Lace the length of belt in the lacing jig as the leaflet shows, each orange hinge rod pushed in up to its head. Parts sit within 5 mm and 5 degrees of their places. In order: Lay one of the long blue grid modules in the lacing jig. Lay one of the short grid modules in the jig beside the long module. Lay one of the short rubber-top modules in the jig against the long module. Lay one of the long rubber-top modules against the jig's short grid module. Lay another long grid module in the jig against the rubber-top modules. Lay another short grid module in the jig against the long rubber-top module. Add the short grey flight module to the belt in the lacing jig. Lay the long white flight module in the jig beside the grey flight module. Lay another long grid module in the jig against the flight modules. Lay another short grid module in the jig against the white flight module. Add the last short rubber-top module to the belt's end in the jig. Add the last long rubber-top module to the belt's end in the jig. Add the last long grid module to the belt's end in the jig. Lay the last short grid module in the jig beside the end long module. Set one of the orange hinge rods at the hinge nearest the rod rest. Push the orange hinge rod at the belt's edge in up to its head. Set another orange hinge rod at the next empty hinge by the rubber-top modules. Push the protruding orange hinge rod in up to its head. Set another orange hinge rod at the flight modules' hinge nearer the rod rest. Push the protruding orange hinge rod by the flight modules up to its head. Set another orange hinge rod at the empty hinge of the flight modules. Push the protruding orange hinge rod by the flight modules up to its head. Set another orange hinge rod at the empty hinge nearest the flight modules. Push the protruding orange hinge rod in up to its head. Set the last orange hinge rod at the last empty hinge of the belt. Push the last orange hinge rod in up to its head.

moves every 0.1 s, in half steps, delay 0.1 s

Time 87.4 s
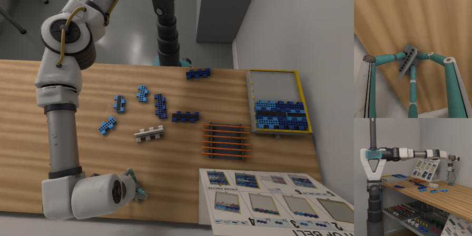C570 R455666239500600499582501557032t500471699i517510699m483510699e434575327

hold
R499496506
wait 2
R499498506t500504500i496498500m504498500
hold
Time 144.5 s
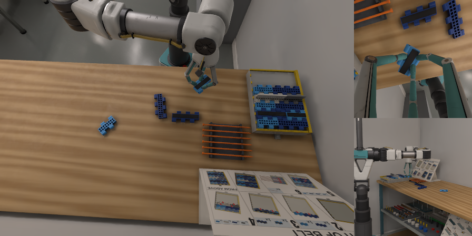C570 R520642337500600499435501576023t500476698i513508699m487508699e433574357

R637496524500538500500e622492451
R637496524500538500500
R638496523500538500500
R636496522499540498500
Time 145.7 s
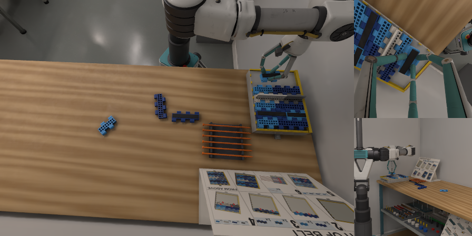C570 R594641347499600500499500600023t500476698i513508699m487508699e502570347

R630506522499514498500
R617518519
R581536515t500509498m518493493
R543550509
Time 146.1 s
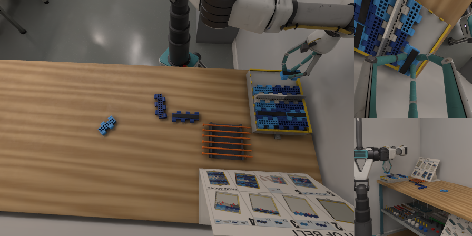C570 R616643350499600500507500600023t500476698i513508699m487508699e525571355

R512540506
R501520502
hold
hold
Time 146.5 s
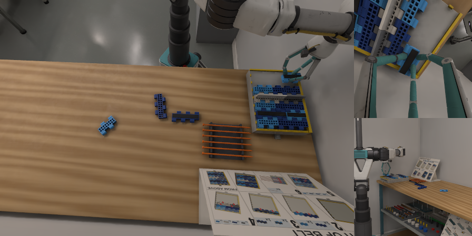C570 R620650351500600499507501600023t500476698i514508700m487508699e531574358

hold
Ri482493493m517492493
hold
R497496505
hold
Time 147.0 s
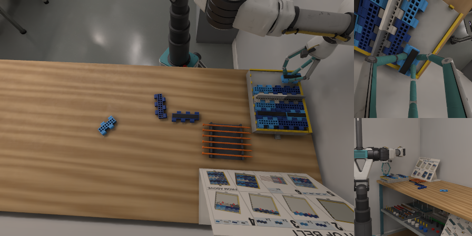C570 R620650351500600499507501600023t500476698i513508700m487508699e530575358

R497496505
hold
hold
R498508507488500502500t500508498i483494494m516493494
R500520510477500503500t500506499i486495495m513494495
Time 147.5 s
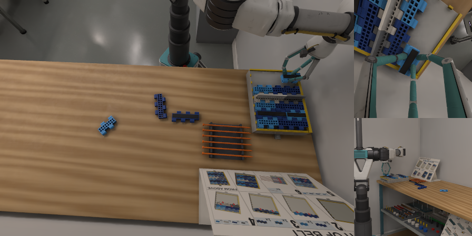C570 R619650351500600499507501600023t500476698i513508700m487508699e530574358

R503526513467500503500t500505500i487496496m512495496
R506522511464502503500t500504499i489496496m511496496
R505514503471502502500t500503500m510496497
R503506495481500502500t500503499i490497497m509497497
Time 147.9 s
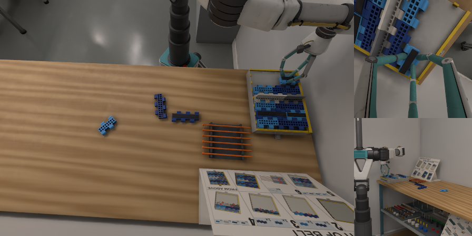C570 R620654351498598481507519598024t500475699i513508700m487508699e532573359

R500502490490500500500i491497497
R497502487t500503499
R498500491m508497497
hold
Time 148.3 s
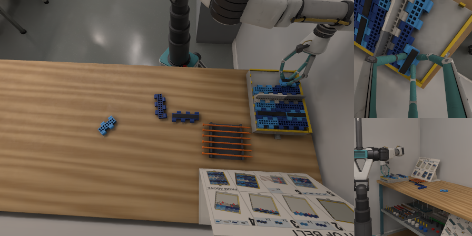C570 R620655349497597475507525597025t500475699i514508700m486508699e533573360

Rt500502500
Rm508497498
hold
Rt500497500i503501500m498501500
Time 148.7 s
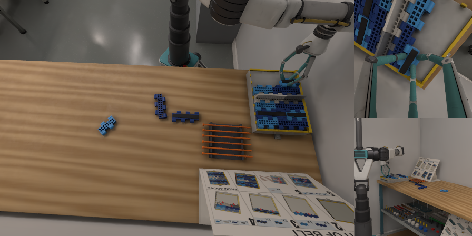C570 R620655348497597475507525596025t500474699i514508699m486508699e533573360

Rt500498500i502501500
Ri502501500
Rm499501500
hold
Rt500499500
Ri501501500m499500500
hold
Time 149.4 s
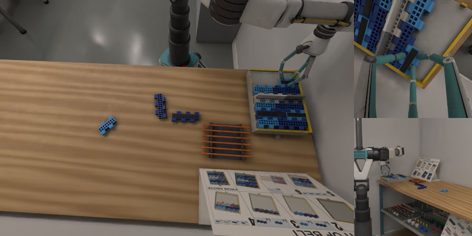C570 R620655348497597475507525596032t500472699i517510700m483509699e533573360

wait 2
R497474502
R493450501
R471430493
R442432485503500500500
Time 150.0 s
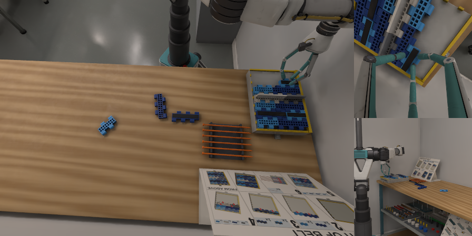C570 R619651348498597475507525596032t500472699i517510700m483509699e533571360

R409450473506500501500
R387474465508500501500
R376490461508500501500
R374496460510500500500
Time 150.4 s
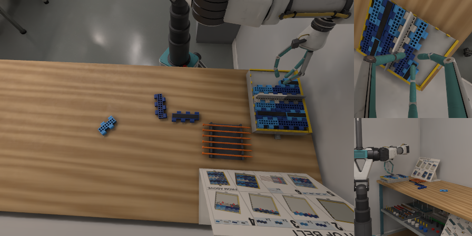C570 R604643343498597478507522597032t500472699i517510700m483509699e520567353

R372496462e372500464
R372498462508500501500
R372498462508500501500
R374498460510500500500
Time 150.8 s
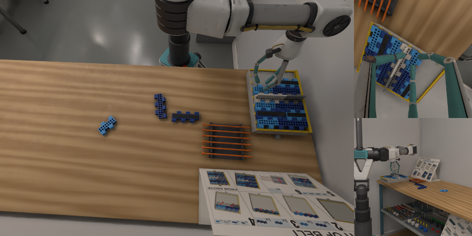C570 R582643336498598483507518598032t500472699i517510700m483509699e497568346

R374496460508500501500
R372496462508500501500
R373496463508500501500
R374498460507500499500
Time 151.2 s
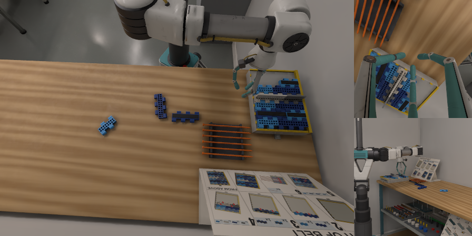C570 R563643330499599487507513599032t500472699i517510700m483509699e475569345

R374498460507500499500
R374496460507500499500
R374496460508498501500
R374498460508498501500
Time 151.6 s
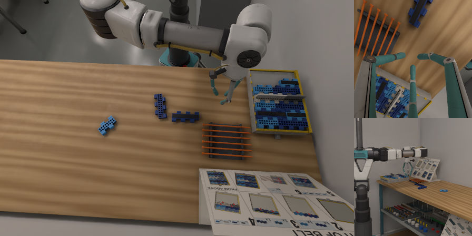C570 R538643323500600492507508599032t500472699i517510700m483509699e454572348

R374502460508500501500
R378508462507500499500
R397530470506500501500
R420552477506500501500
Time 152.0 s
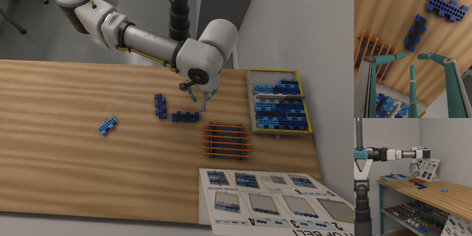C570 R517645316500600497507503600032t500472699i517510700m483509699e438573355

R452568488
R475566494
R493542501
hold
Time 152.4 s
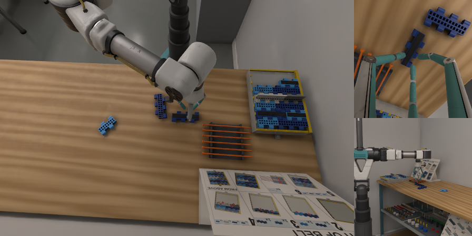C570 R509654313500600500507500600032t500472699i517510700m483509699e431575358

hold
R500498503
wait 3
R500520503
R501540502499500498500
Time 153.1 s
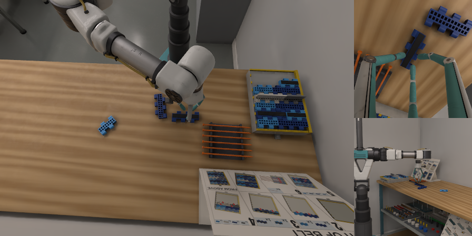C570 R508657313499600499507501600032t500472699i517510700m483509699e431575358

R501550502
R500544503
R501526504
hold
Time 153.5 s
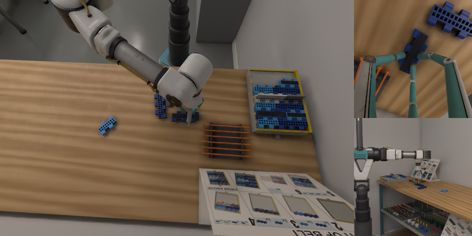C570 R509665313500600499507501600032t500472699i517510700m483509699e432575358

R500500503
hold
hold
Rt500505500i495497500m504498500
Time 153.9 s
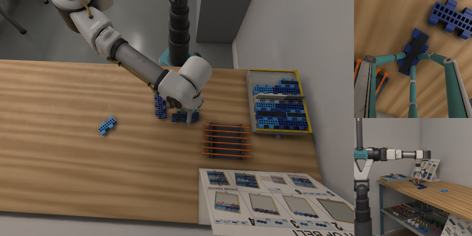C570 R509667313500600499507501600032t500472699i517510700m483509699e432575358

hold
Rt500505500i495497500m504498500
Rt500503499i496498498m503498499
Rt500507498i490494496m509495497
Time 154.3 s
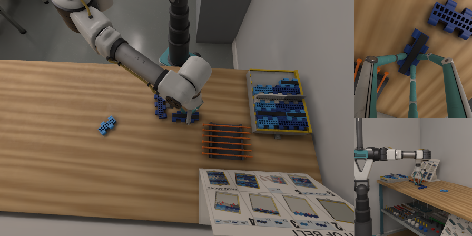C570 R508666313500600499507501600026t500475700i515508700m485508700e432575358

R500494503t500512497i485491494m515491494
R500472503t500512496i485490493m516491493
R501444504i485491494
R512408508
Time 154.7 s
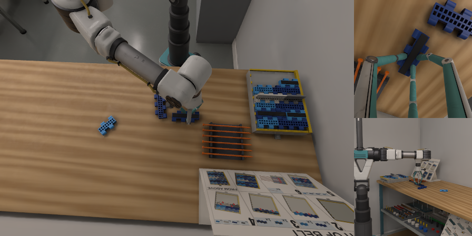C570 R509664313500600499507501600023t500476699i513508699m487508699e432575358

R525388516m514492494
R554390526
R581408537
R607438547
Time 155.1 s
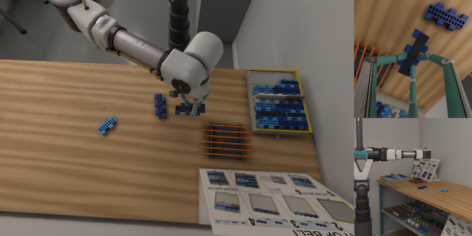C570 R512649315501600499507501600023t500476698i513508699m487508699e433574357

R621464552
R629484556
R630494557e604480463
R630498557e606474469
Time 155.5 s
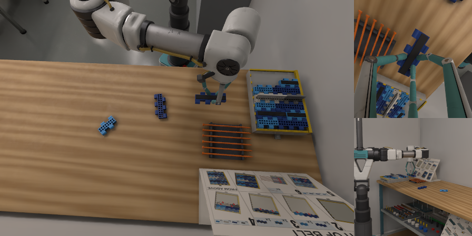C570 R535641324500600499507501600023t500476698i513508699m486508699e447573351

R629496556
R627496557
R627496557
R629496558
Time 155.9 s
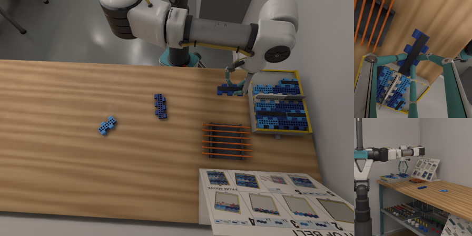C570 R555641331500600499507501600023t500476698i513508699m486508699e467569346

R629496558
R630498557
R629500556
R623506555
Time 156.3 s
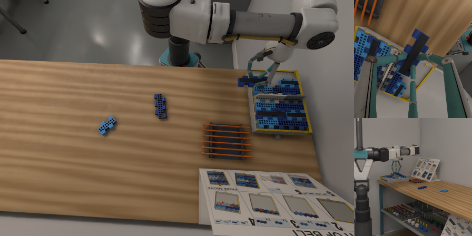C570 R580641342499600499507501600023t500476698i513508699m486508699e489569345

R612516551
R578536537
R542550520
R513540507
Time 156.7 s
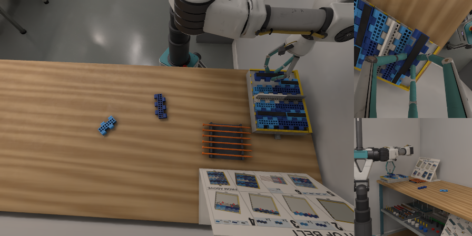C570 R598646349499600499507501600023t500476698i513508699m486508699e508570348

R500520503
hold
R498498504
hold
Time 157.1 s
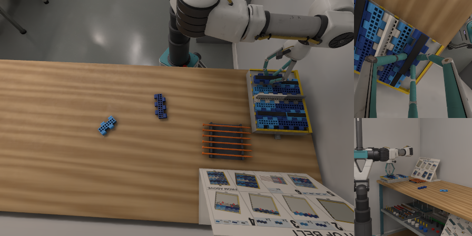C570 R599650350500600499507501600023t500476698i513508699m486508699e510572349

R500498503498500501500t500509498i486492494m513493495
R501502507488500504500t500508498i488493495m511494496
R502508512475498507500t500506499i490494496m509495497e526480510
R502512516462498507500t500505499i491495497m508496497e530476512
R504514517455498505500i492495497m508496498
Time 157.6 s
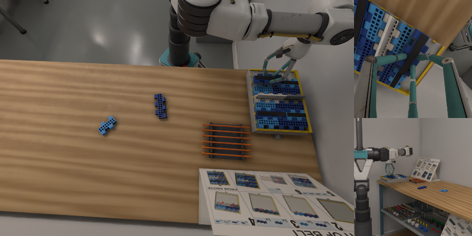C570 R599651350498600493506507600024t500476699i513508699m486508699e511571349

R501516514464500503500t500505499i493496497m507497498
R503514510476500502500
R504510505t500504500i493496498m506497498
R507506502
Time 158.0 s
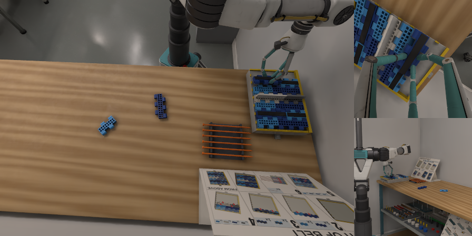C570 R599653350496596473505527596025t500476699i514508699m486508699e517568351

R504506499t500504499i494496498
R500506497
R498506497
hold
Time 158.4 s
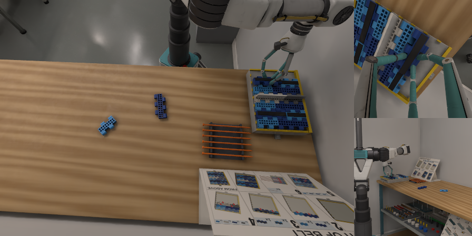C570 R600655350495595470505530595025t500475699i514508699m486508699e518569352

hold
hold
hold
Rt500497500i502501500m498501500
hold
